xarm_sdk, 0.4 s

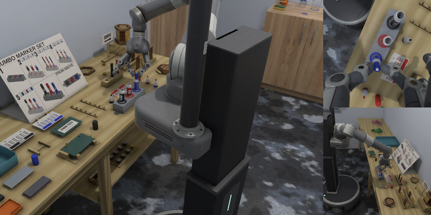R 558 -258 944, -7 16 -98, 81 58 4, 10, tips 0 -18 176, 30 102 172, 0 16 178, -30 106 171. Camera -494 801 1717, 53 -64 -55, -75 -66 4
arm.set_servo_cartesian([557.8, -258.4, 943.6, 177.9, -10.1, 125.7])
arm.set_gripper_position(59)
arm.move_thumb(0.0, -18.2, 175.9)
arm.move_index(30.3, 102.4, 172.1)
arm.move_middle(0.0, 15.6, 178.0)
arm.move_ring(-30.3, 106.3, 171.3)

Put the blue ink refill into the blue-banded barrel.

arm.set_servo_cartesian([558.2, -258.6, 923.8, 177.7, -9.8, 125.7])
arm.set_gripper_position(0)
arm.move_thumb(0.0, -14.5, 174.5)
arm.move_index(30.3, 102.5, 172.0)
arm.move_middle(0.0, 9.9, 176.2)
arm.move_ring(-30.3, 112.6, 166.8)
